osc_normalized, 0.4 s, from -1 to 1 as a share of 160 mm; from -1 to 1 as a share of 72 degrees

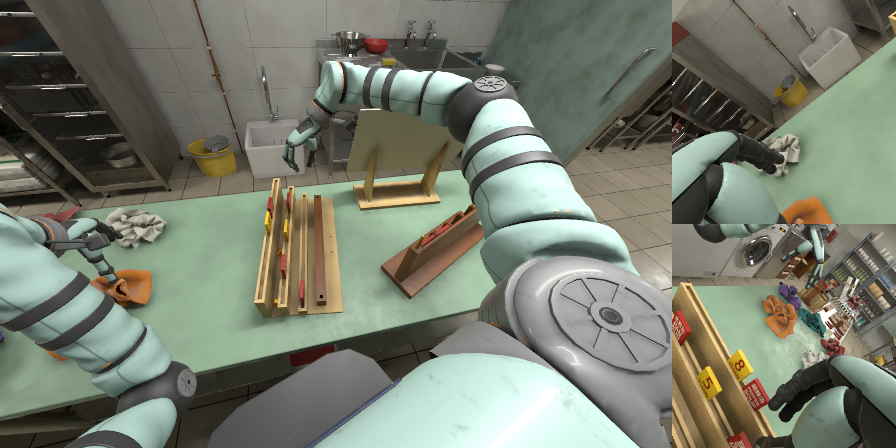R 574 -211 251, 0 0 -100, 11 99 0, 22, tips 13 22 105, 20 57 106, 6 57 105. L 484 199 238, 0 0 -100, -100 0 0, 81, tips 13 10 103, 18 -89 104, 3 -90 105. Base. Head -29 46. Camera 109 -40 604, 55 -33 -77, -48 -88 4

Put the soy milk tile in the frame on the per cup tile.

[0.258, 0.221, -0.511, 0.002, 0.001, -0.201, 0.44, 0.000, 0.000, 0.000, 0.000, 0.000, 0.000, 0.000, 0.000, 0.000, 0.001, 0.003, -0.001, 0.000, 0.000, 0.000, -1.00, 0.000, 0.000, 0.000, 0.000, 0.000, 0.000, 0.000, 0.000, 0.000, 0.000, 0.000, 0.000, 0.000, 0.000]
